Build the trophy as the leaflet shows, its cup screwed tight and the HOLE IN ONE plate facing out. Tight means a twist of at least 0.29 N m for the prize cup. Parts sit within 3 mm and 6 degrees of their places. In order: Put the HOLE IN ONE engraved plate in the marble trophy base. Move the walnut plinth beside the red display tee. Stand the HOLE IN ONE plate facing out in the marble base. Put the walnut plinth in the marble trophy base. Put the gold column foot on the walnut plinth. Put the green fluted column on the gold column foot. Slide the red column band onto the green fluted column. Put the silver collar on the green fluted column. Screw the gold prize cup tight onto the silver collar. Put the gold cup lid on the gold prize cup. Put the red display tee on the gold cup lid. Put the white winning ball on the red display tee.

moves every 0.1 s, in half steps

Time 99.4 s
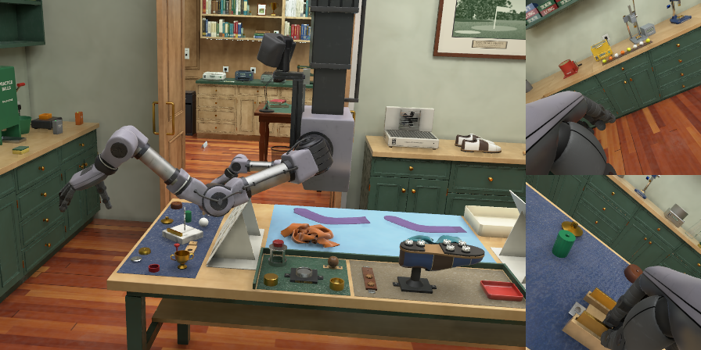C516 R451713871500600500400500509000t515539624i521552626m505552625r488541558l473538554e551657840 L378630613495598518600504507096t515512623i526395624m505394625r484394622l460398603e467629629

R501472502
R501458502
R501446502r500501499l500501498
R500424500
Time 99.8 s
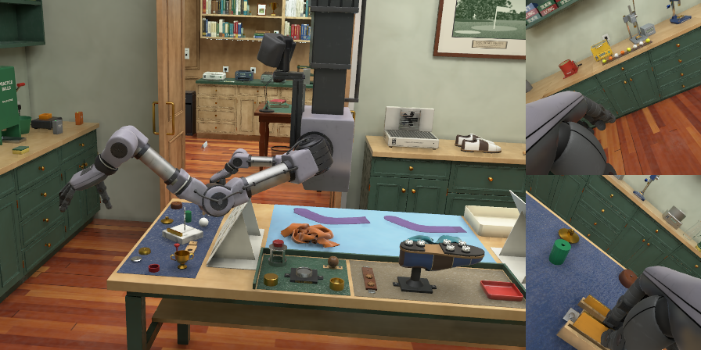C516 R452705871500600500400500509000t515539624i521551626m505552625r488542556l473539553e553651844 L378631613495598518600504507096t515512623i526395624m505394625r484394622l460398603e467629629

R500400500
R501396502
R501406502
R499436498
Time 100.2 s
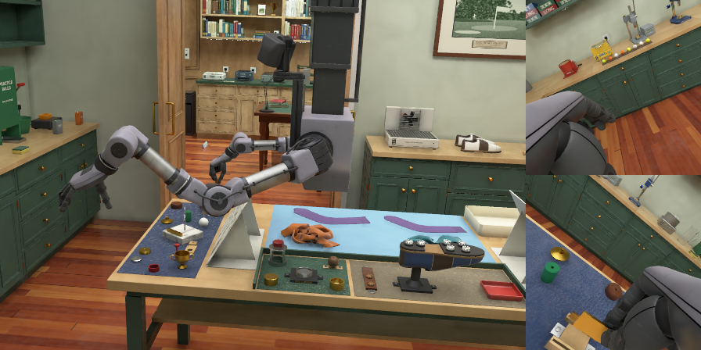C516 R452685871500600501400500510000t515539624i521551626m505552625r488542556l472539551e556631854 L378631613495598518600504507096t515512623i526395624m505394625r484394622l460398603e467629629

R499472498
R499496498
hold
hold
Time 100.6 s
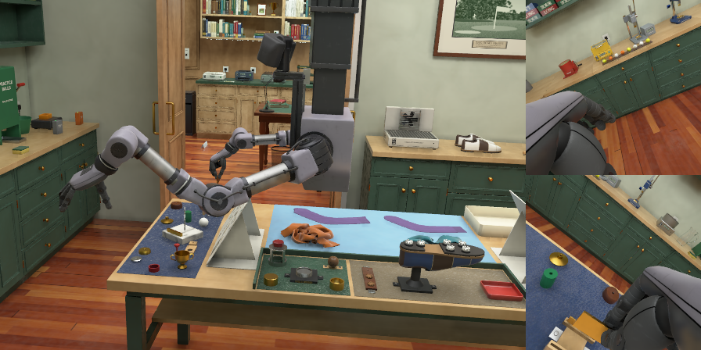C516 R452681871500600500400500509000t515539624i521551626m505552625r488542556l472539551e556626856 L378631613495598518600504507096t515512623i526395624m505394625r484394622l460398603e467629629

B499501503
B495504512
B490508525
B485512538
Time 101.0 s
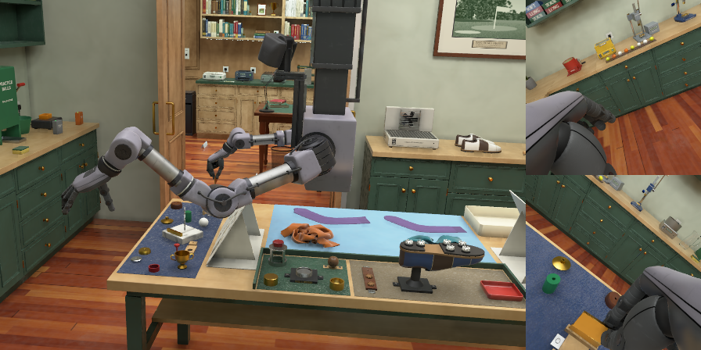C516 R448681866500600500400500506000t515539624i521551626m505552625r488542556l472539551e553626854 L384631605494598518599504511096t515512623i526395624m505394625r484394622l460398603e472629624

B481516549
B477518558
B473521567
B470523574
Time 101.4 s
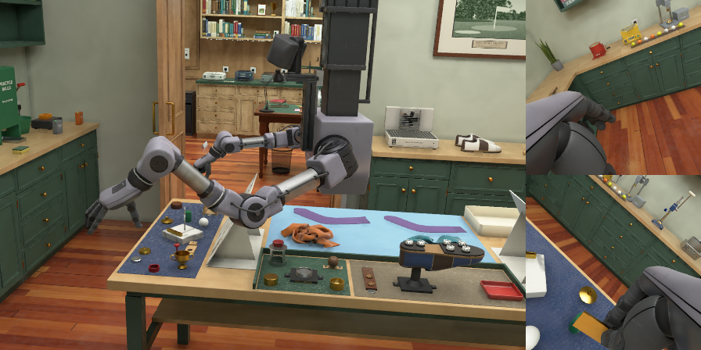C516 R434681838500600500401500490000t515539624i521551626m505552625r488542556l472539551e540626844 L412630571491598517596504527096t515512623i526395624m505394625r484394622l460398603e497630604

L502500499 B469524578
B468524578
B468523578
B469523577
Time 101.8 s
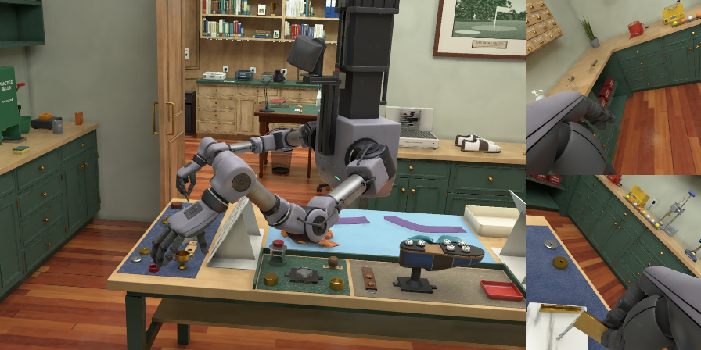C516 R423681801500600500405500470000t515539624i521551626m505552625r488542556l472539551e524626826 L456630535488598515589504545096t515512623i526395624m505394625r484394622l460398603e537630582

B471522574
B474520566
B477518558
B481515548
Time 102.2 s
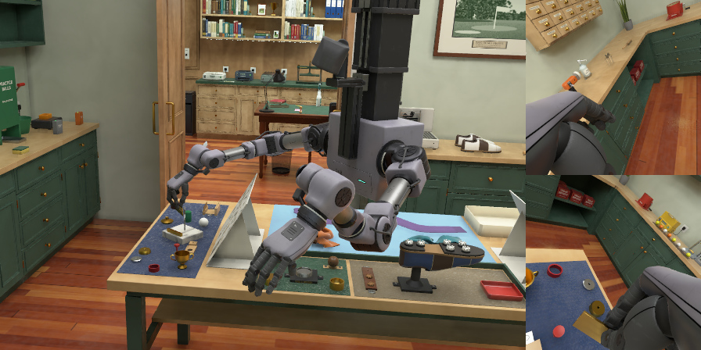C516 R421682758500600500414501449000t515539624i521551626m505552625r488542556l472539551e514626807 L512630506485598512576504564096t515512623i526395624m505394625r484394622l460398603e575630571

Rt504521492i499486494m500493497r500501500l500501499 B485512538
B490508525
B496504513
hold
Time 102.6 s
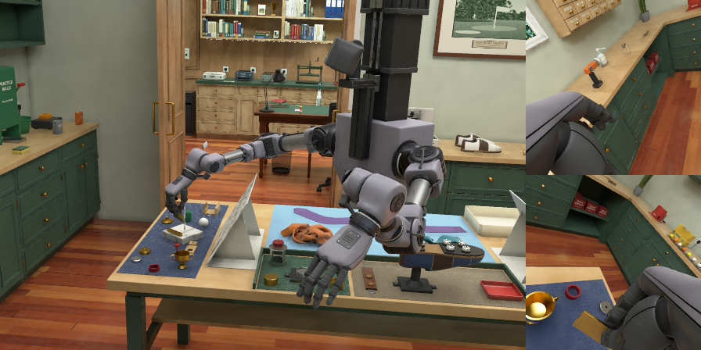C516 R422682743500600500418500443000t515539624i521551626m505552625r488543556l472540550e511626800 L533630499484598511571504570096t515512623i526395624m505394625r484394622l460398603e591630569

hold
hold
hold
hold
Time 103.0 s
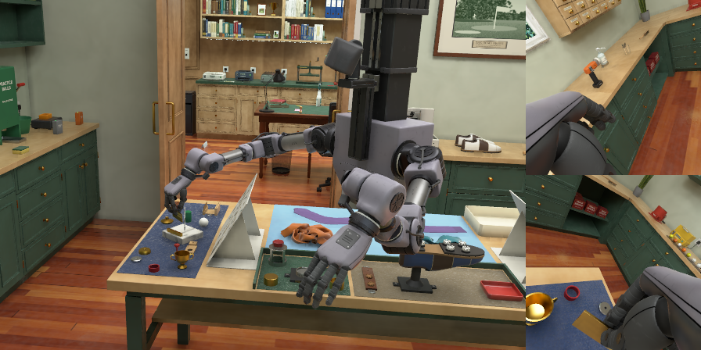C516 R422681743500600500418500442000t515539624i521552626m505552625r488543556l472540550e511626800 L533631499484598511571504570096t515512623i526395624m505394625r484394622l460398603e591629569

hold
hold
R479494517500498500500
R456490534500494500500
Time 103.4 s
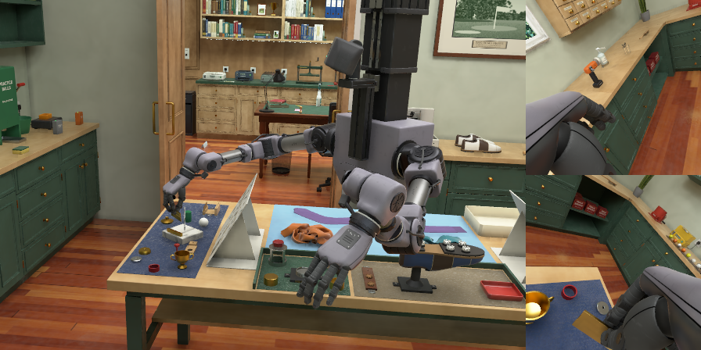C516 R419681745500600500419500442000t515539624i521552626m505552625r488543556l472540550e510627799 L534630499484598510571504570096t515512623i526395624m505394625r484394622l460398603e591629569

R431510555500490500500
R420538571500484500500
R445560581500480500500
R474566596500478500500
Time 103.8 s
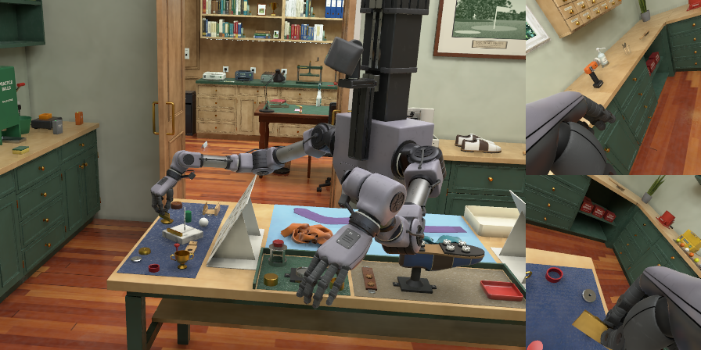C516 R406689760501600499427500432000t515539624i521552626m505553625r488543556l472540550e503640785 L533630499484598510571504570096t515512623i526395624m505394625r484394622l460398603e591630569

R512566609503480501500
R539558601503482501500
R539554579503488501500
R527548553501494502500
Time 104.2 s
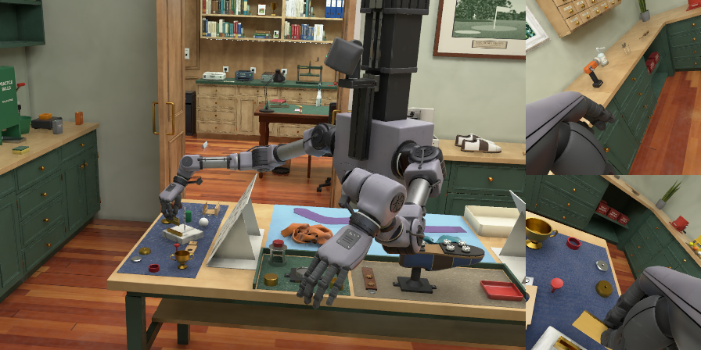C516 R412701779500600500434500424000t515539624i521552626m505552625r488543556l472540550e504638787 L534631499484598511571504570096t515512623i526395624m505394625r484394622l460398603e591629569

R513530523
R506512508
hold
hold
hold
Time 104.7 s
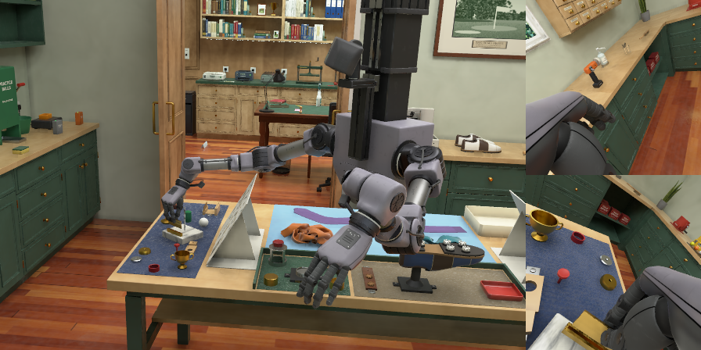C516 R413704781500600500435500424000t515539624i521552626m505552625r488543556l472540550e505638788 L533630499484598510571504570096t515512623i526395624m505394625r484394622l460398603e591629569

R499502498505500502500
R501506497512498507500
R502510495515498513500
R502510495514498511500
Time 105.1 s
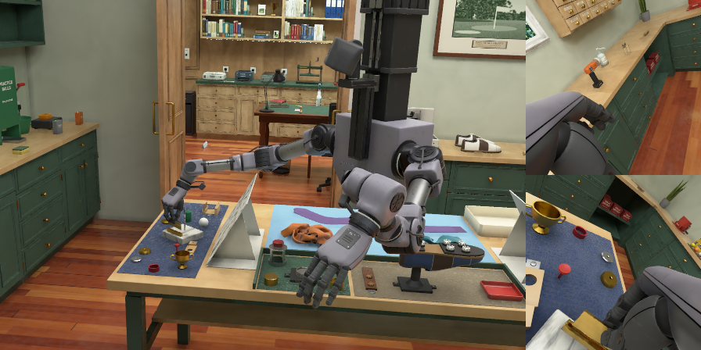C516 R413705781495600507435502424000t515539624i521552626m505552625r488543556l472540550e508638791 L533630499484598511571504570096t515512623i526395624m505394625r484394622l460398603e591629569

R502510495511500508500
R500508496504500505500
R500508500
R498506501
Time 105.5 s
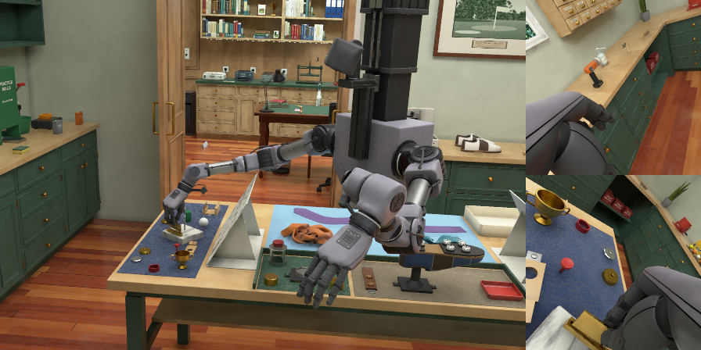C516 R413707780491599511435503424000t515539624i521552626m505553625r488543556l472540550e510639792 L534630499484598511571504570096t515512623i526395624m505394625r484394622l460398603e591629569

R500504500
R500502500
hold
R497500499500502500500
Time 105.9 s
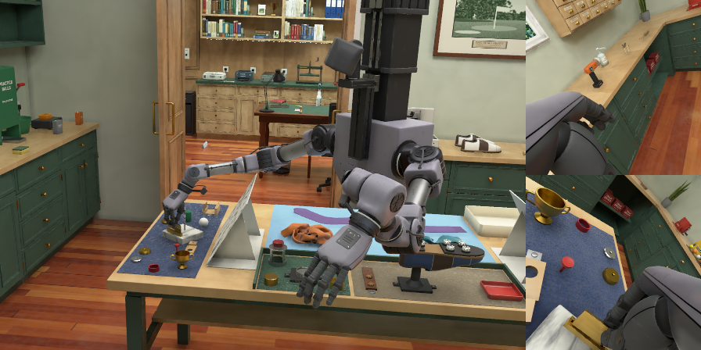C516 R413708780491599511436503424000t515540624i521552626m505553625r488543556l472540550e510639792 L533630499484598510571504570096t515512623i526395624m505394625r484394622l460398603e591629569

R496500497500506500500
R496500497500506500500
R499502498499504503500
R502502499494502505500
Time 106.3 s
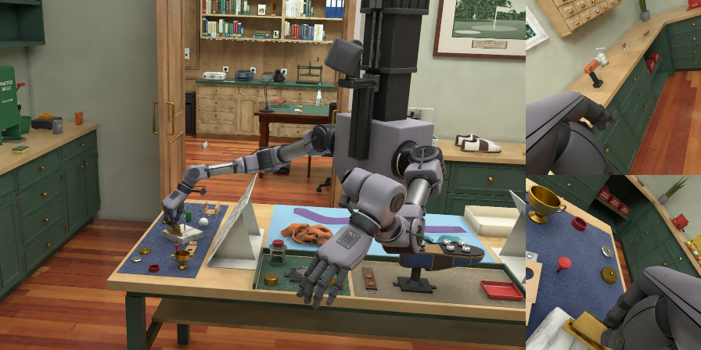C516 R413708780491599511433502426000t515539624i521551626m505553625r488543556l472540550e510640792 L533630499484598510571504570096t515512623i526395624m505394625r484394622l460398603e591629569

R505502502492498506500
R507502506493494508500
R506502504492494506500
R504504503490496502500
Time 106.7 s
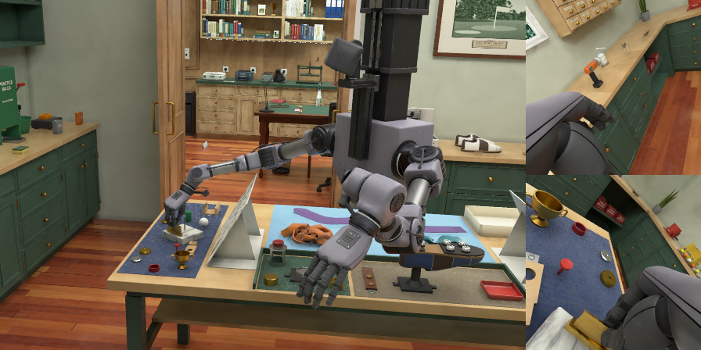C516 R414709780486599505435495424000t515540624i521552626m505553625r488543556l472540550e511637795 L533630499484598511571504570096t515512623i526395624m505394625r484394622l460398603e591629569

R500506504489500496500
R498506505489500492500
R496508506489500490500
R495510509489500490500
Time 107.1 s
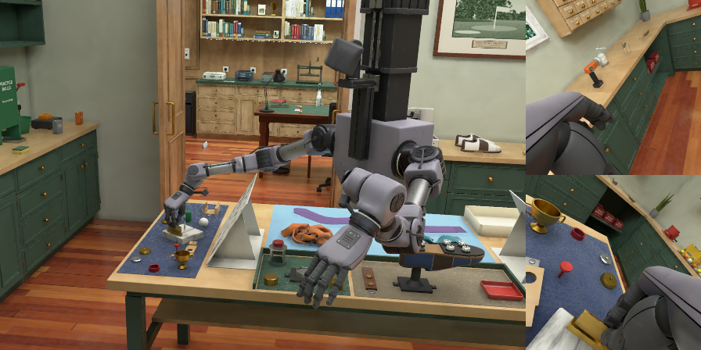C516 R413710781490599497435491424000t515540624i521552626m505553625r488543556l472540550e508640790 L533630499484598510571504570096t515512623i526395624m505394625r484394622l460398603e591629569

R495510504489500490500
R498508501
R500508500498500496500
hold
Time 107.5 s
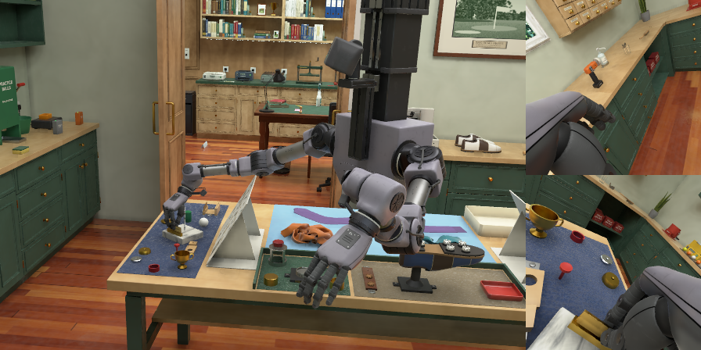C516 R413712781495600492435490425000t515540624i521552626m505553625r488543556l472540550e503641784 L533630499484598510571504570096t515512623i526395624m505394625r484394622l460398603e591629569

hold
hold
hold
Rt502511496i499492497m500496498
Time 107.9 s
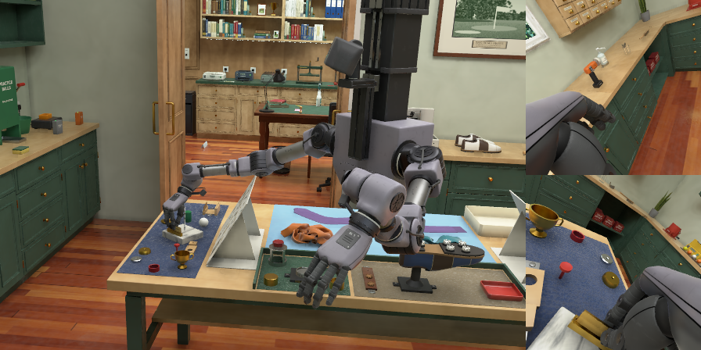C516 R413712781495600492435491425000t515540624i521552626m505553625r488543556l472540550e503641783 L533630499484598511571504570096t515512623i526395624m505394625r484394622l460398603e591629569

R500500500t500499500i500499500m500499500
R500496500i500501500m500501500
R500488500
R498464501t500500499i500504501m500501500
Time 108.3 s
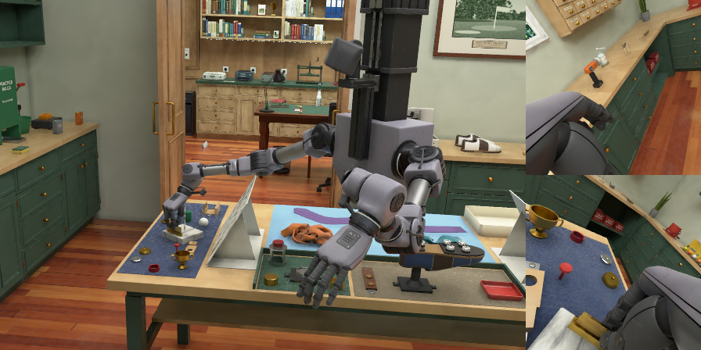C516 R413711781495600492435491425001t515537625i521552626m505553625r488543556l472540550e503641784 L533630499484598510571504570096t515512623i526395624m505394625r484394622l460398603e591629569

R494436505500504500500t500500499i500503500m500502500
R484406517498522496500t500497499i501508500m500505500
R472398524495540494500t500492500i501511499m500508500r500498504l500499504
R460436537492546493500t500492501i501512499m500509500r500499505l500499505
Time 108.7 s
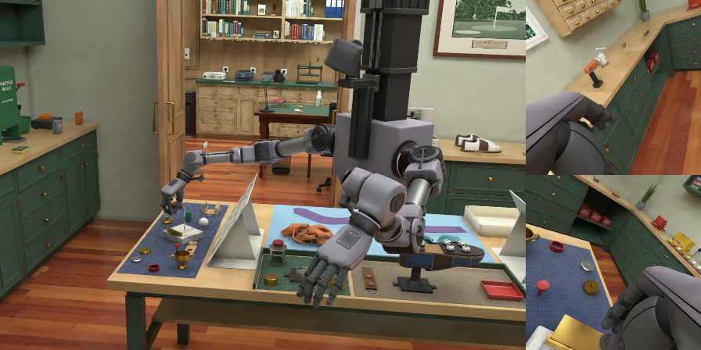C516 R410694784496600492424492436009t515534624i521557626m505558625r488543557l472540551e507631794 L533630499484598511571504570096t515512623i526395624m505394625r484394622l460398603e591629569

R456492547493544494500i501508499r500499505l500499505
R455520550493542494500t500499500i500503500r500499505l500499504
R476528547495538494500r500499505l500499504
R506534546495538494500r500499504l500499503
